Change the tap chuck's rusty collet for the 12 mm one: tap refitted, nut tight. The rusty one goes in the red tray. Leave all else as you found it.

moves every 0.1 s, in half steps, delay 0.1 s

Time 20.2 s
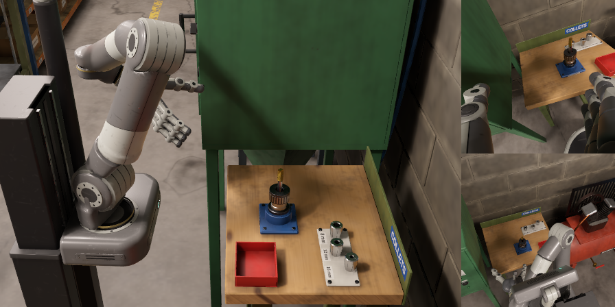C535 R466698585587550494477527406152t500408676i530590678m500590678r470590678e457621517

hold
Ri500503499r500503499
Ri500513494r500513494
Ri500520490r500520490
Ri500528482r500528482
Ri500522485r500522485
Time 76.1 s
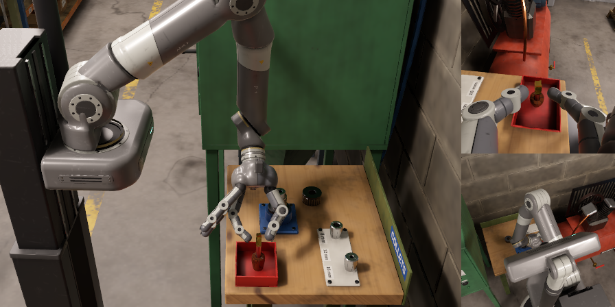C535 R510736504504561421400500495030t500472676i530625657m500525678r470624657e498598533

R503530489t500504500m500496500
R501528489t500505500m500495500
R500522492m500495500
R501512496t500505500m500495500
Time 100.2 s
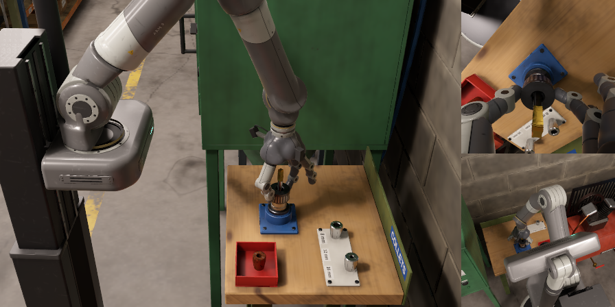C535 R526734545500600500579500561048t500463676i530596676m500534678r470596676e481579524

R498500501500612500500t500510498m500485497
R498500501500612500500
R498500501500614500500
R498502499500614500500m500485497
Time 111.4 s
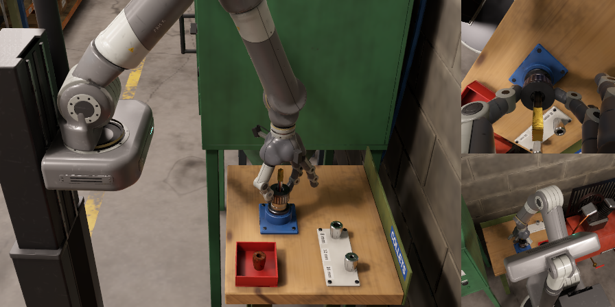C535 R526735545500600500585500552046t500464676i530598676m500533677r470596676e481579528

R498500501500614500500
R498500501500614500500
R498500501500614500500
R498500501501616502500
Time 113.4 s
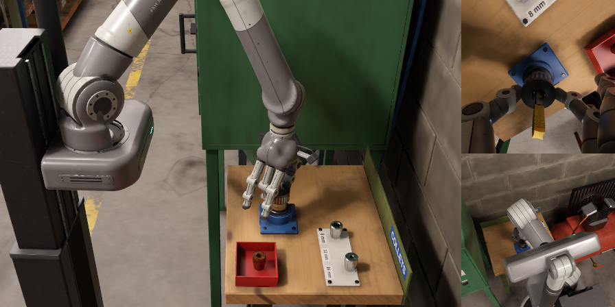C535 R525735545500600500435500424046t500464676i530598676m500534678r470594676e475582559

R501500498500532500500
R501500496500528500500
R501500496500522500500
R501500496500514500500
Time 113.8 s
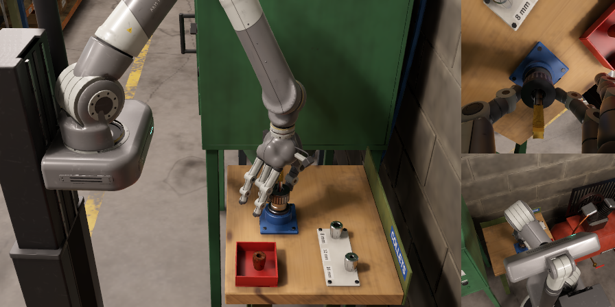C535 R525735545500600500419500441046t500464676i530598676m500534678r470594676e474583562

R499500496500508500500
hold
hold
R499500496500516500500
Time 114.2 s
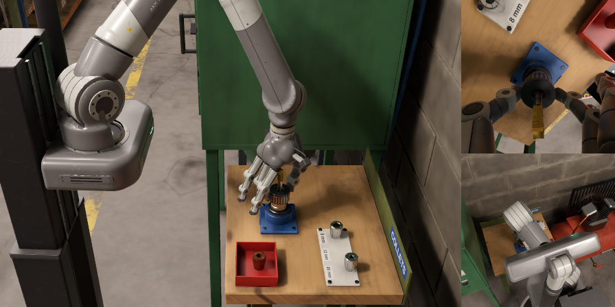C535 R525735545500600501415500448046t500464676i530598676m500534678r470594676e474583563

R499500496500532500500
R499500496498532501500
R499500496498528501500
R499502496500522500500
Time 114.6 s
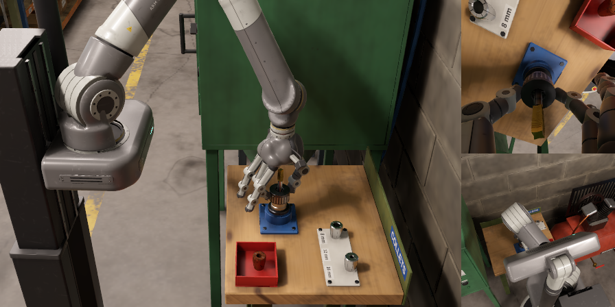C535 R525735545500600500407500464046t500464676i530598676m500534678r470594676e473584566

R499502496500514500500
R499500496500508500500
hold
hold
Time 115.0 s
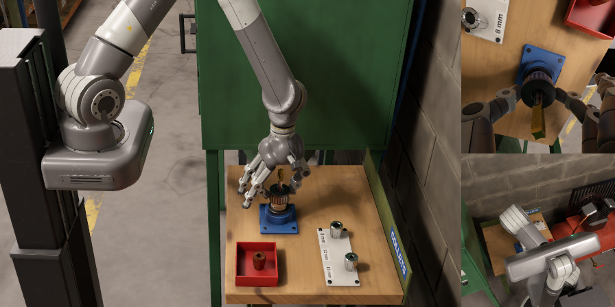C535 R526735545500600500403500476046t500464676i530598676m500534678r470594676e473585568

Rt500518495m500473491
Rt500506499m500490498
R498500494500498500500t500499500m500501500
Rt500498500m500502500
R498490494t500497500m500503500
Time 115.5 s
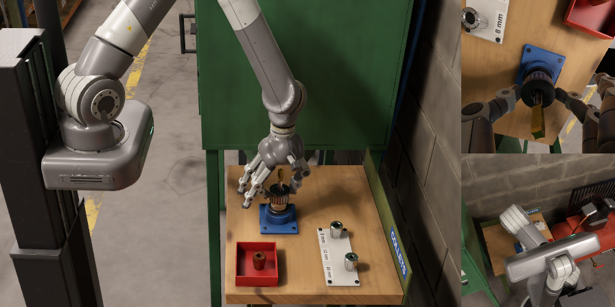C535 R526735545500600501403500475049t500463676i530598676m500535678r470594676e473585568

R497476497498502501500t500496500m500504500
R498452501t500490500i500513492m500510500r500515492
R498432501t500489500i500516490r500517491
R500414500t500492500i500516490m500506500r500517490
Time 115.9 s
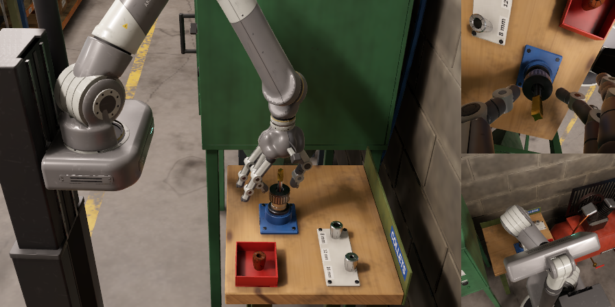C535 R525727545500600500403500476062t500456676i530603673m500542678r470601673e469582567

R498406499t500497500i500516489r500516489
R489406497i500512491r500514489
R476414496t500501500i500509493r500511491
R461436492
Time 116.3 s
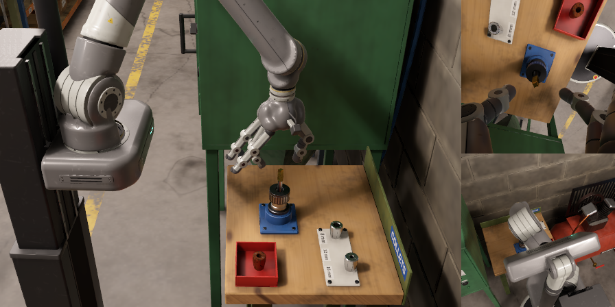C535 R524707544501600500403501476071t500451676i530622660m500545678r470620661e455572563

R449460488r500503498
R454478491
R467490494i500501499
R485496498
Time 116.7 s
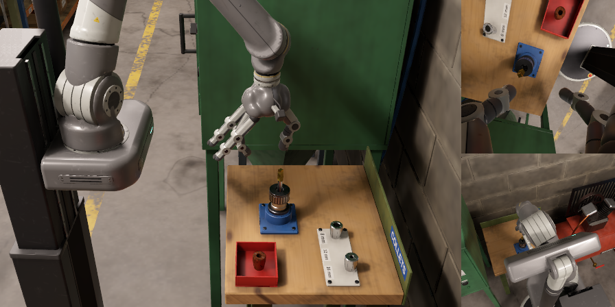C535 R514699543501600500403501476070t500452676i530624658m500545678r470625657e442564555

hold
R500500500
hold
hold
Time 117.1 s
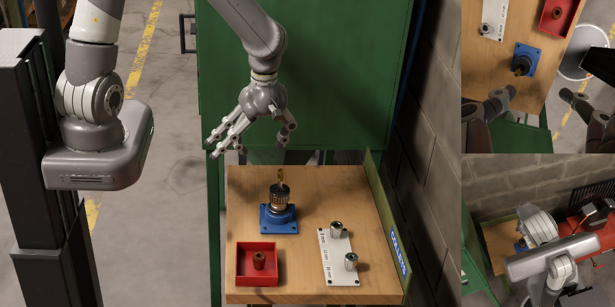C535 R513698542500600500403500476070t500452676i530625657m500545678r470625657e441563554

hold
hold
hold
hold
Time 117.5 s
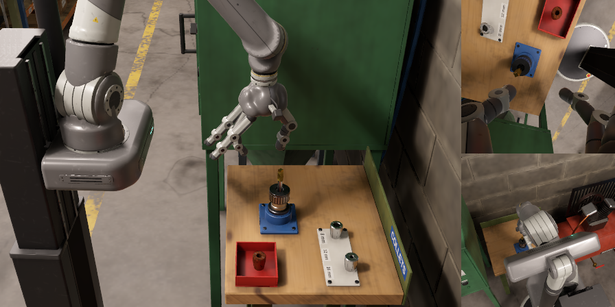C535 R513698542500600500403500476070t500452676i530625657m500545678r470624657e441563554

hold
hold
hold
hold
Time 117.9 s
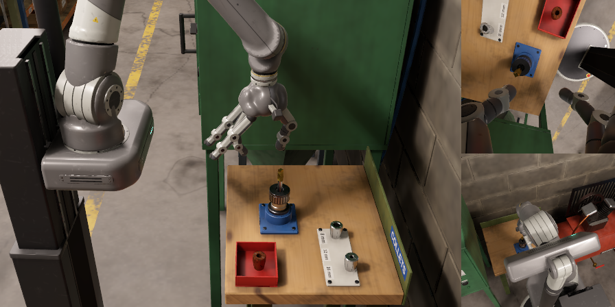C535 R513698542500600500403500476070t500452676i530625657m500545678r470624657e441563554

done
